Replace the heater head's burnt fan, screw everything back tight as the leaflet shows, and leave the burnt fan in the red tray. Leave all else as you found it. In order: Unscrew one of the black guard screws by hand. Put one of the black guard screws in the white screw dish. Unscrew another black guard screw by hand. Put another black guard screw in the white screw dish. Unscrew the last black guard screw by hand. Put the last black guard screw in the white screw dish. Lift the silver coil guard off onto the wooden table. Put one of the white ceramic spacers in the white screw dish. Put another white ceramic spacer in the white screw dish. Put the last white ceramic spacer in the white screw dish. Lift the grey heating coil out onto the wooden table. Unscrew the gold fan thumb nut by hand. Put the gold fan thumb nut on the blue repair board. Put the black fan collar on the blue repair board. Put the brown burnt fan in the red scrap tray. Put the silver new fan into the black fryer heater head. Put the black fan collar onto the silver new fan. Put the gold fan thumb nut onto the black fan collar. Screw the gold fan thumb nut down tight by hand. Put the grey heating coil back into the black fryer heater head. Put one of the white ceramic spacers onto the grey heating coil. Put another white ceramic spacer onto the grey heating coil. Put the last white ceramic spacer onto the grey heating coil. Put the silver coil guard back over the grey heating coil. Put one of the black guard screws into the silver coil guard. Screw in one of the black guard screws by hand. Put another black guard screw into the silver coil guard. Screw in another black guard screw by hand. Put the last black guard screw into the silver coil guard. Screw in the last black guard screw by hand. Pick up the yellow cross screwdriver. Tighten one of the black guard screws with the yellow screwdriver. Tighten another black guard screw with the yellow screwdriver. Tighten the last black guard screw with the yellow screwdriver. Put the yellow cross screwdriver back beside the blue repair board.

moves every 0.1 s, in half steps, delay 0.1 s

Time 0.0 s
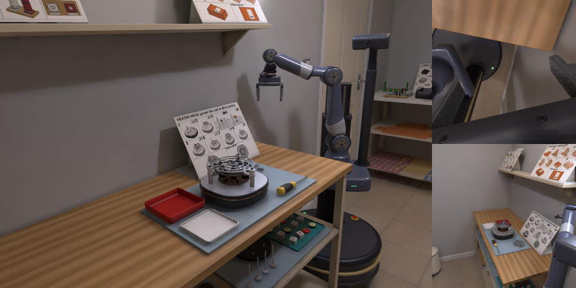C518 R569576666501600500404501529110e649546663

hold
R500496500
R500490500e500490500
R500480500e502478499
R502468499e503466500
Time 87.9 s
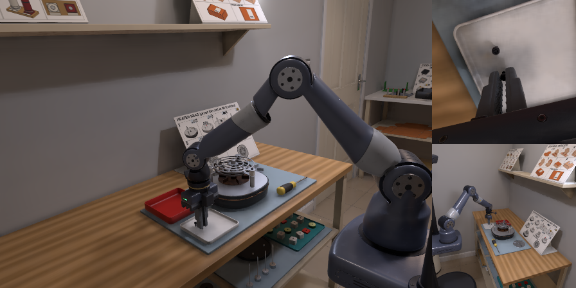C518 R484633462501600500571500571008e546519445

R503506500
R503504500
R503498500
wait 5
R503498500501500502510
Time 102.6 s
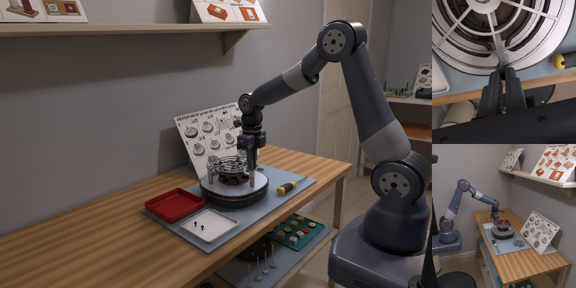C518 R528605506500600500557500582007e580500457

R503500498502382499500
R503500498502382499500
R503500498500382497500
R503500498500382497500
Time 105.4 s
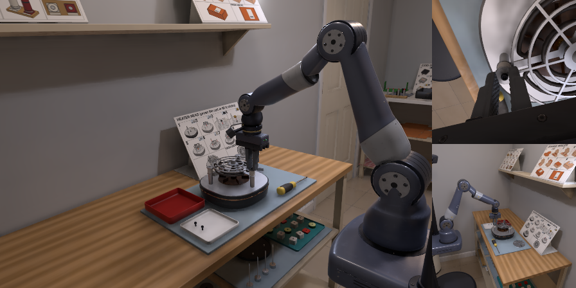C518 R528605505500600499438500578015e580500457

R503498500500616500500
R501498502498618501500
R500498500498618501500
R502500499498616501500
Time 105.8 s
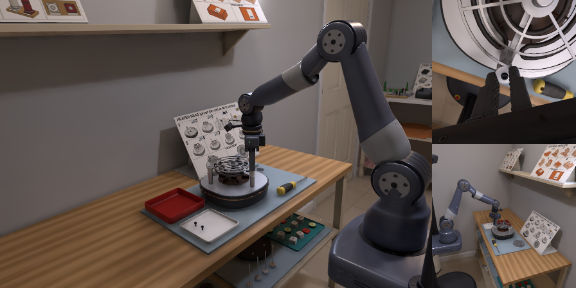C518 R528605505500600500522500597015e580500457

R502500499501618502500
R503498500500618500500
R502498499498618501500
R503500500500618503500
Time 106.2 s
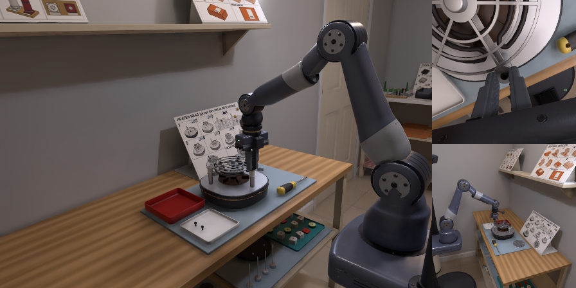C518 R528605505500600500590500544015e580500457

R503500500501618502500
R502498499500618500500
R500498500498618501500
R500498500498618501500
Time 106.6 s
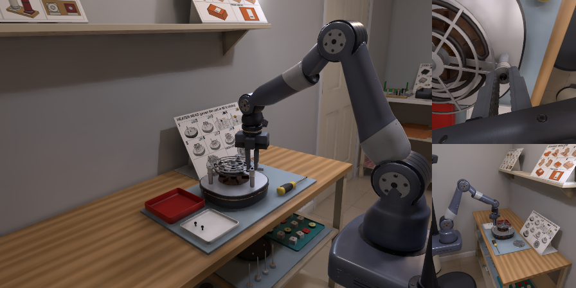C518 R528605505500600501590500457015e580500456

R503500500498618501500
R502500499501618502500
R502500499501618502500
R502498499500616500500
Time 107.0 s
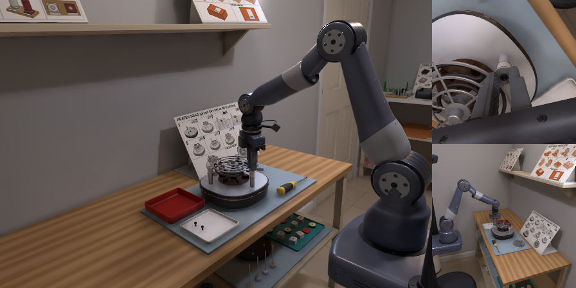C518 R528605505500600500523500403015e580500457

R503498500498608501485
R503498500500570500500
R502498499500524500500
hold
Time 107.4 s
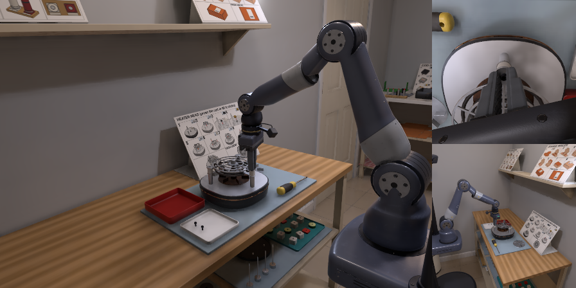C518 R528605505501600500451501413008e580500457

R502498499500490500500
R502498499500450500500
R502498499500406500500
R502498499500386500500
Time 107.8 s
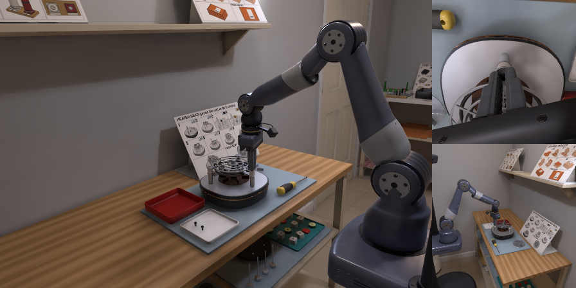C518 R528605505501600500464501407008e580500457

R502500499500384500500
R502500499500382500500
R502500499502382499500
R500500497502382499500
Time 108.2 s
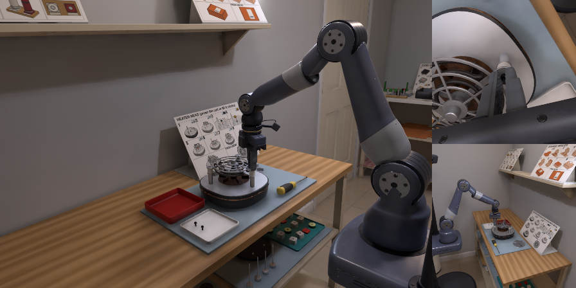C518 R528605506500600500549500413008e580500457

R500500497500382500500
R500500497499382498500
R500500497499384498500
R502500496499382498500
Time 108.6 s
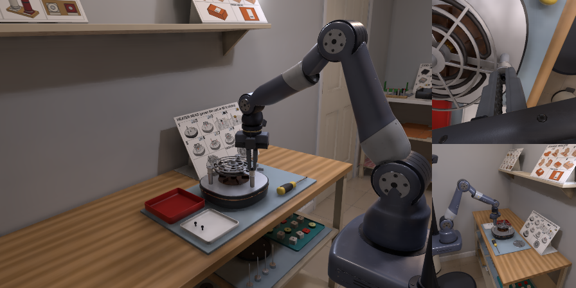C518 R528605506500600501599501484008e580500457

R502500496500382500500
R503500498500382500500
R503500498500380497500
R503500498500382497500
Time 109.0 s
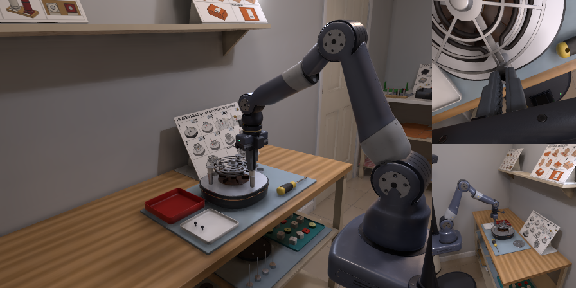C518 R528605506499600500574501568008e580500457

R503500498500384497500
R503500498500382500500
R503500498500382500500
R503500498502382499500
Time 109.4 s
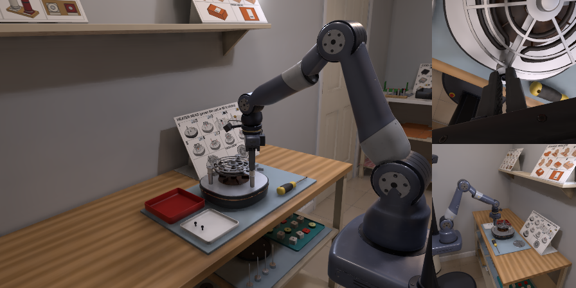C518 R528605505500600500493500600008e580500457

R503500498500382497500
R503500498500382497500
R503500498502382499500
R502500499500382500500
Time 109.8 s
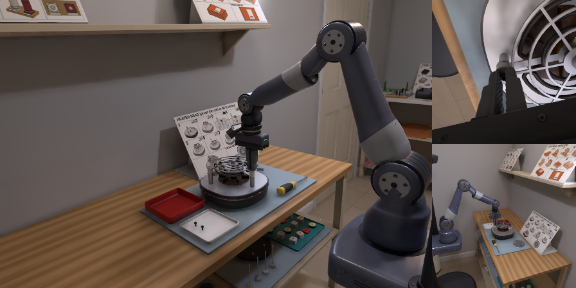C518 R528605505500600500418501557008e580500457

R502500499499382498500
R502500499502382499500
R502500499502390499500
R502500499500432500500
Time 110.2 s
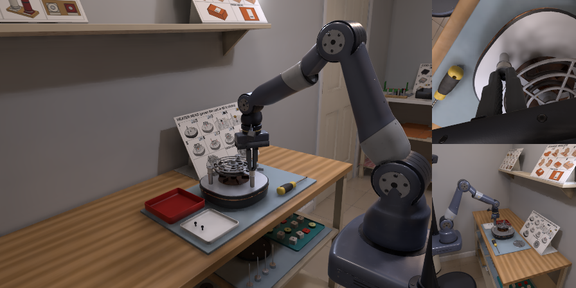C518 R528605505501600500404501471008e580500457

hold
R502500499500496500500
hold
R502500499500500500510
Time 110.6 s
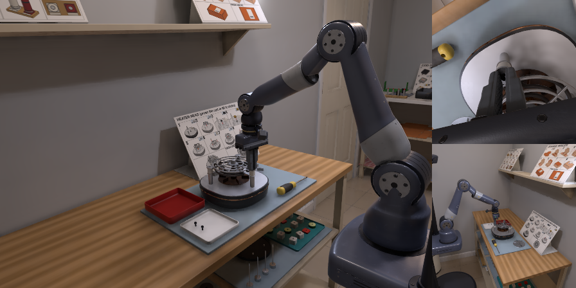C518 R528605505501600500417501444008e580500457

R502500499500500500508
hold
hold
R503498500500510500500
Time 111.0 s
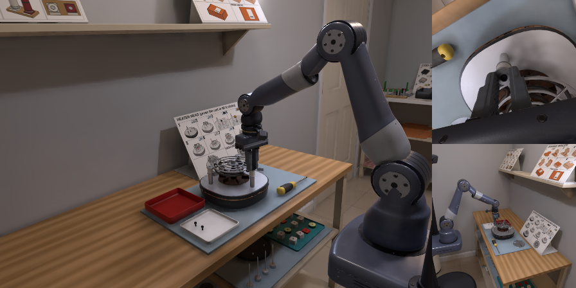C518 R528605505501600500417501444016e580500457

R503498500498550501500
R501500502498594501500
R500500500500614500500
R502498499500618500500
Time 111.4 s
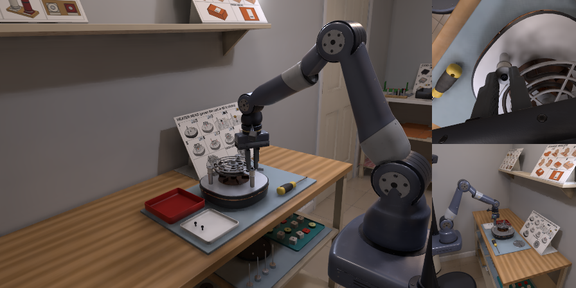C518 R528605505501600500401501489016e580500457

R502498499501618502500
R502500499500618503500
R502500499498616501500
R503498500498616501500
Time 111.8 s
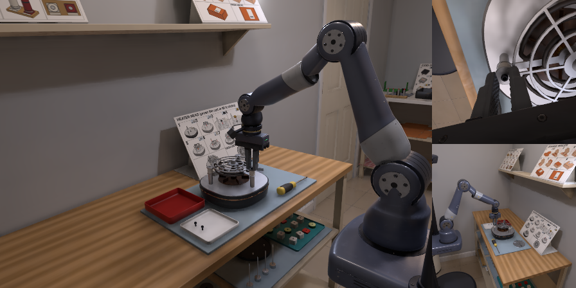C518 R528605505500600500429500570016e580500457

R503498500500618500500
R502498499500618500500
R500500500498616501500
R500500500498618501500
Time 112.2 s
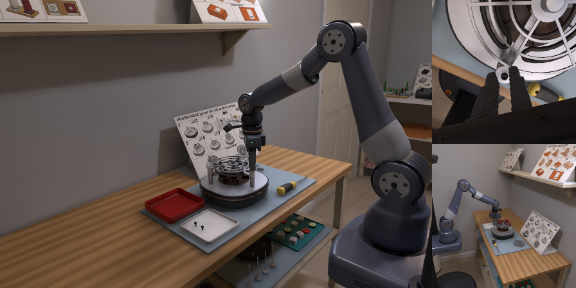C518 R528605505500600500511500599016e580500457

R503498500500618500500
R502498499500618500500
R502500499500618503500
R502500499500616503500
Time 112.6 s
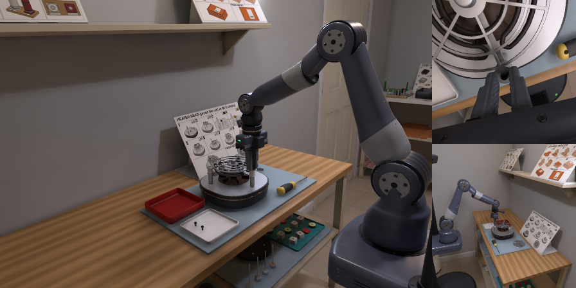C518 R528605505500600500584500554016e580500457

R503498500498618501500
R501498502500618500500
R501498502500618500500
R502498499500618503500
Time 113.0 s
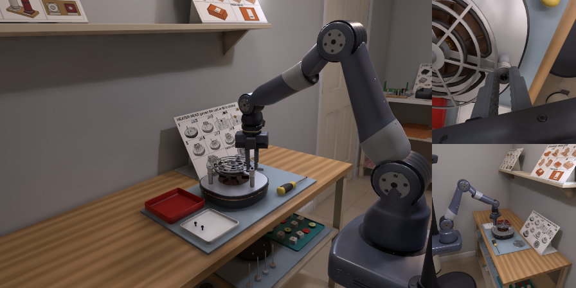C518 R528605505500600500595500468016e580500457

R502500499500618503500
R502500499500618500500
R502498499500618500500
R502498499498618501500
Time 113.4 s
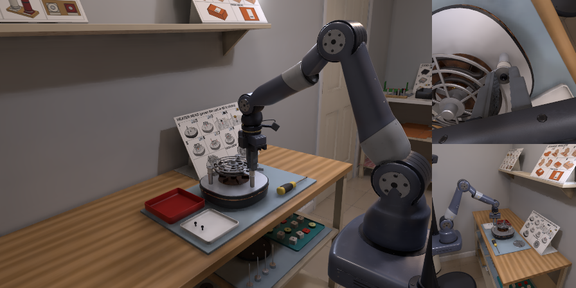C518 R528605505500600501534500406016e580500457

R503500500498616501500
R503500500500610500484
R502498499500570500500
R502498499
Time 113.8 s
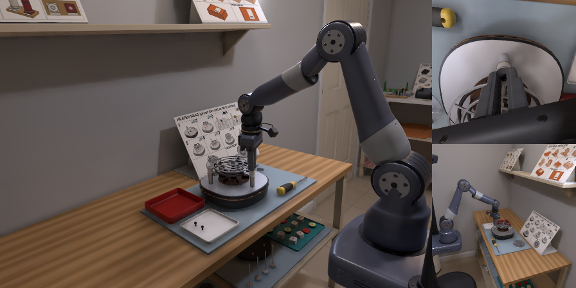C518 R528605505501600500454500411009e580500457

hold
R502498499501492502500
R502498499500450500500
R502498499502406499500
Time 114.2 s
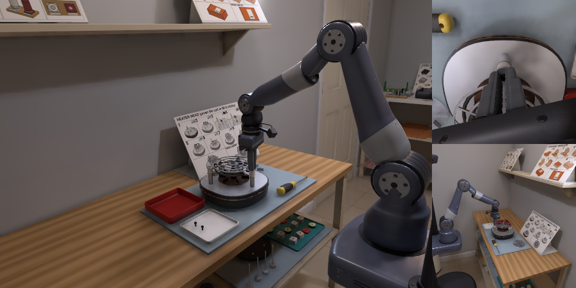C518 R528605505500600500456500410008e580500457

R502498499502386499500
R502498499500382500500
R502498499500382500500
R502498499500382500500
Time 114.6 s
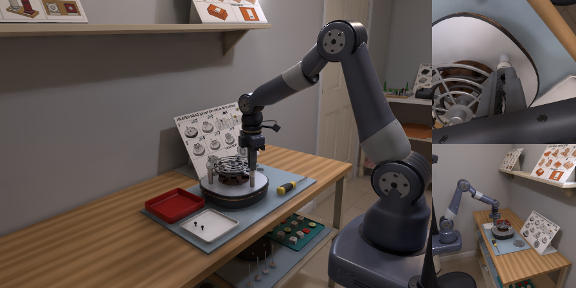C518 R528605505500600501540501408008e580500457

R502498499502382499500
R502498499502382499500
R500498497500384497500
R500498497499382498500
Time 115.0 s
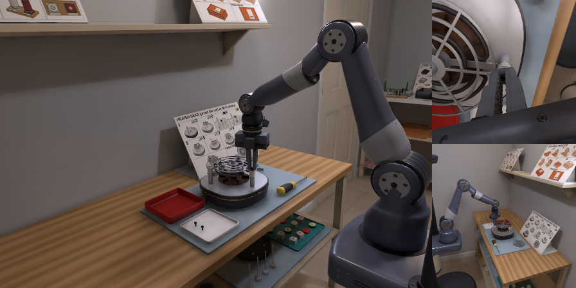C518 R528605506499600501597501474008e580500457

R500498497499382498500
R503500498500382500500
R503500498500384500500
R503500498502382499500
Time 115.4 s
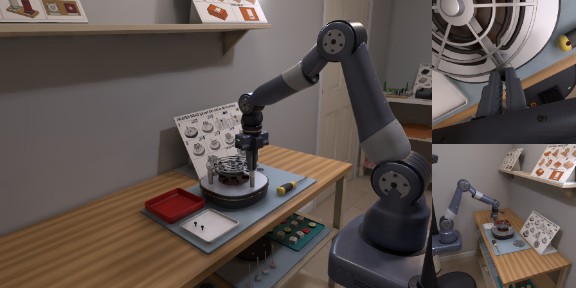C518 R528605506499600500581501559008e580500457

R503500498500382497500
R503500498500382497500
R503500498500382497500
R503500498502382499500
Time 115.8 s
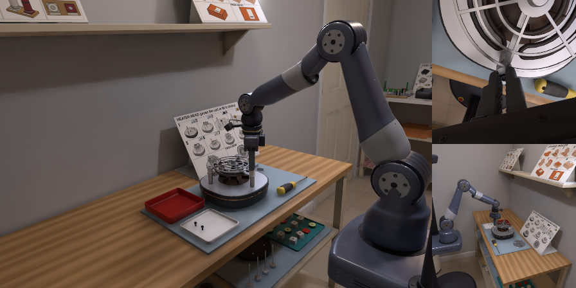C518 R528605505500600500504500600008e580500457

R503500498500382500500
R503500498500382500500
R503500498502382499500
R503500500502382499500
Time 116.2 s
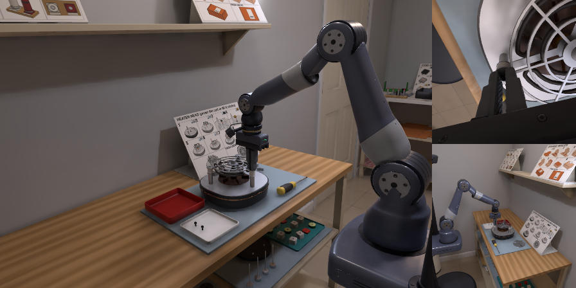C518 R528605505500600499425500566008e580500457

R503500500500380497500
R503500500502382499500
R503500500502382499500
R502500499502392499500
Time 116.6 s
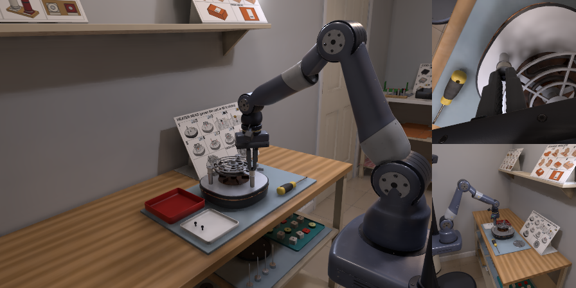C518 R528605505500600500402500482008e580500457

R502500499500432500500
hold
hold
R502500499500500500500
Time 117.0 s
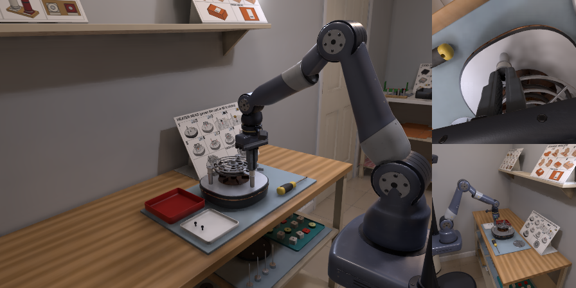C518 R528605505500600500417500444008e580500457

R502500499500500500510
R502500499500500500508
hold
hold
R503498500500508500500
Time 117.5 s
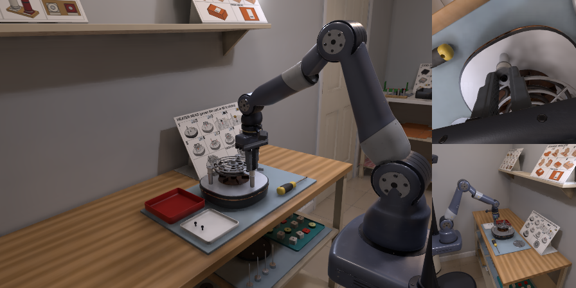C518 R528605505500600500417500444016e580500457

R503498500500550500500
R501498502500592500500
R500500500498610501500
R502500499498616501500
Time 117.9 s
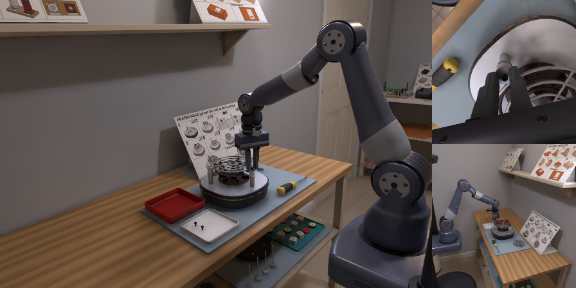C518 R528605505501600500403501477016e580500457

R502498499500618500500
R502498499500616500500
R502498499501616502500
R503500500501616502500
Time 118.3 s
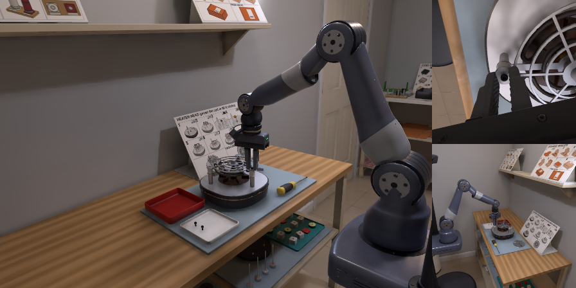C518 R528605505501600499420501561016e580500457

R502500499498616501500
R502500499498616501500
R501498502498616501500
R503498500498616501500
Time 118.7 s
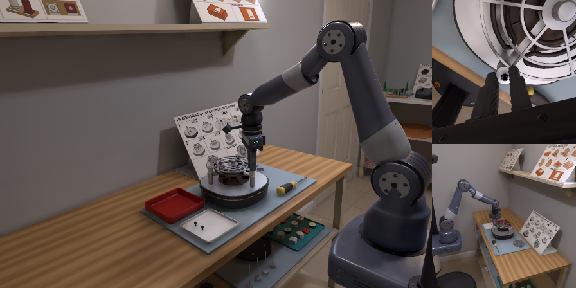C518 R528605505500600500496500600016e580500457

R502498499500616500500
R502498499500616500500
R500500500500616503500
R503500500500608503484
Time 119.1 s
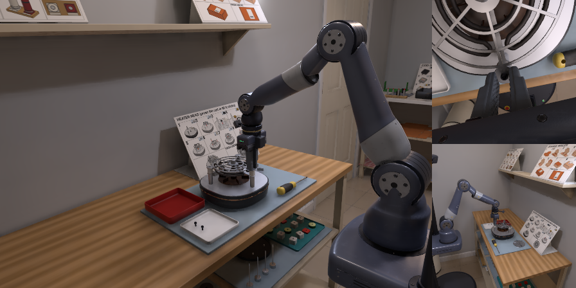C518 R528605505500600500575500566016e580500457

R503498500500566500500
R502498499500522500500
hold
R502498499500492500500
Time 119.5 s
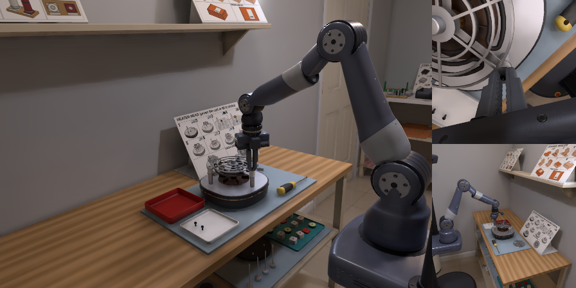C518 R528605505500600500598500521008e580500457

R502498499500450500500
R502498499500408500500
R502498499500390500500
R502496499502384499500
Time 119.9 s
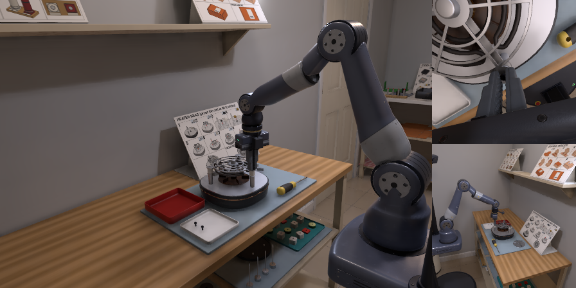C518 R528605505499600500584501554008e580500457

R502496499502384499500
R502496499500384500500
R502496499500384500500
R502494499502384499500
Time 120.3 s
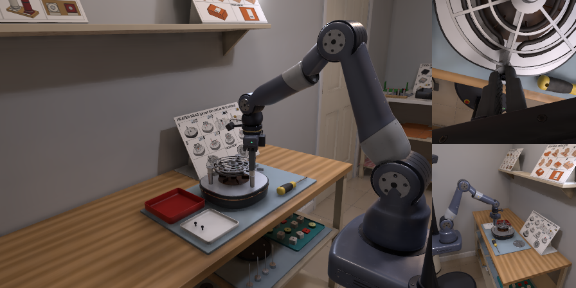C518 R528605505500600499512501599008e580500457

R502494499502384499500
R502494499502384499500
R500494497500386500500
R500494497500384500500
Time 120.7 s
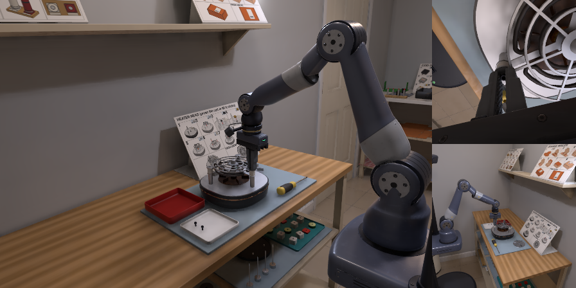C518 R528605506500600500431500573008e580500457

R502494499502384499500
R502498499502384499500
R502498499500382500500
R503498498500392500500
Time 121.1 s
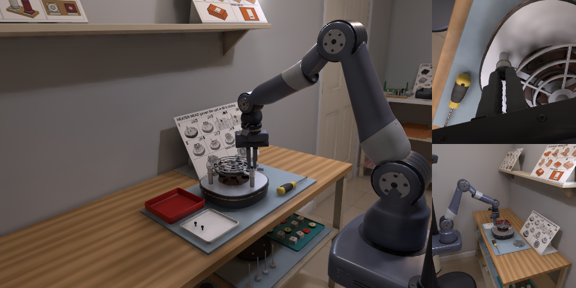C518 R528604505501600500400501493008e580500456

R504498499500434500500
R503500500500476500500
R502500499
hold
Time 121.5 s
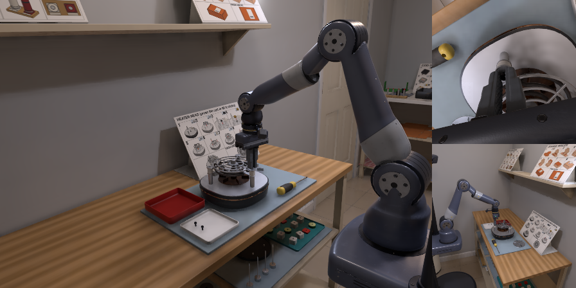C518 R528604505500600500417500444008e580500456

R502498499
R502492499
R502484499
R499476496500506500500
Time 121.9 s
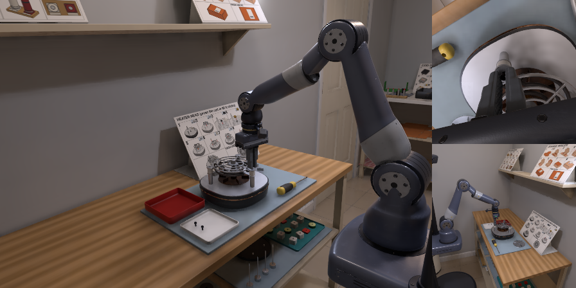C518 R528603505500600500417500444008e580500456

R496472491500514500500
R486474481500528500500
R477482470500546500500
R466496455500568500500
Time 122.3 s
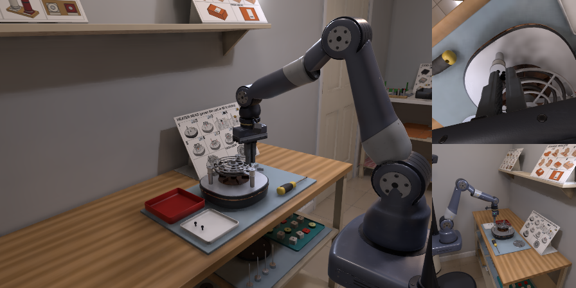C518 R525598502500600500409500458008e581498454

R458510444498586501500
R453522438498596501500
R452528436498602501500
R452534436498604501500
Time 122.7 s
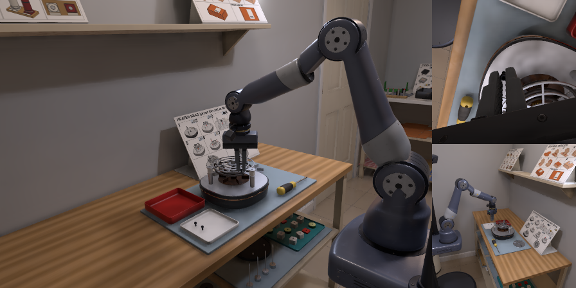C518 R516601490501600500403501524008e578499450

R453540438498604501500
R453542440500604503500
R453544440500606503500
R456546441498606501500
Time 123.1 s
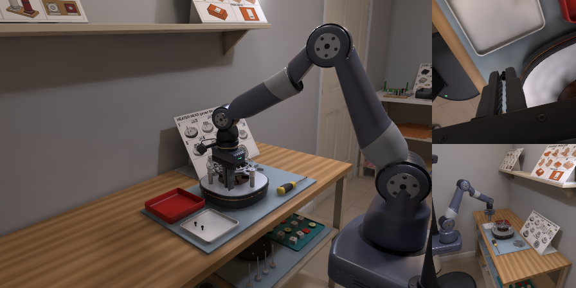C518 R505610476500600500449500586008e569502448

R456546441498604501500
R457544442500604503500
R459544446500602503500
R466540455498588501500
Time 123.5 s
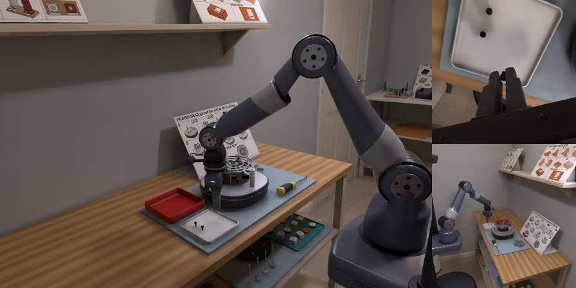C518 R495620463500600500526499597008e559507444

R476534465498572501500
R486524478498552501500
R492516489498532501500
R499508496498516501500
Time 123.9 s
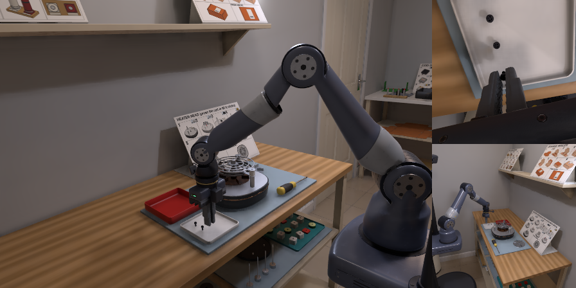C518 R490627456500600500568500574008e552512442

R502502499
hold
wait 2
R503502500
R503506500
